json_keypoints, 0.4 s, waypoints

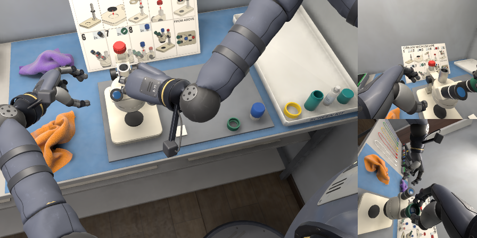R 544 74 1080, 53 -28 -80, 74 61 28, 24, tips 13 26 124, 24 67 125, 6 64 122, -10 40 66, -21 39 59. L 665 172 1036, -9 -65 -75, -88 40 -24, 56, tips 15 -11 124, 24 -82 126, 6 -83 126, -10 -40 66, -21 -39 60. Base. Camera 158 287 1671, 39 -34 -86, -63 -78 2
{"right": {"points": [480.2, 108.1, 1175.6, 527.4, 61.0, 1073.4, 560.1, 87.6, 1085.7], "thumb": [13.4, 26.4, 123.6], "index": [23.8, 66.9, 125.3], "middle": [5.8, 63.8, 122.0], "ring": [-9.9, 40.2, 65.7], "little": [-21.4, 39.2, 59.3]}, "left": {"points": [676.7, 250.7, 1126.5, 631.6, 187.5, 1027.3, 699.2, 156.9, 1045.6], "thumb": [15.0, -11.1, 124.3], "index": [23.8, -82.2, 125.6], "middle": [6.2, -82.8, 125.5], "ring": [-9.9, -39.9, 65.8], "little": [-21.2, -38.9, 59.5]}, "base": [0.0, 0.0, 0.000]}

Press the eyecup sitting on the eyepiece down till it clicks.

{"right": {"points": [476.5, 105.9, 1177.7, 528.2, 63.2, 1076.8, 553.1, 83.8, 1086.4], "thumb": [15.8, 35.9, 121.9], "index": [22.8, 63.0, 124.3], "middle": [6.6, 64.4, 124.2], "ring": [-9.9, 41.2, 61.5], "little": [-20.6, 39.2, 56.5]}, "left": {"points": [680.6, 250.8, 1125.2, 635.1, 187.7, 1026.1, 702.9, 157.0, 1044.1], "thumb": [15.2, -10.5, 124.4], "index": [23.7, -82.8, 125.6], "middle": [6.9, -82.7, 125.5], "ring": [-9.9, -40.0, 65.9], "little": [-21.1, -39.5, 58.8]}, "base": [0.3, 0.0, 0.000]}
